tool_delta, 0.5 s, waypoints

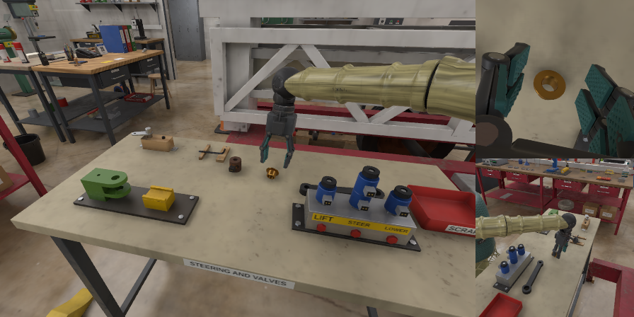R 123 390 602, -7 98 -16, 92 1 -39, 62. Camera 1324, 0 54 84, 100 0 0

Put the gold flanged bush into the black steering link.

R498500527499500500500
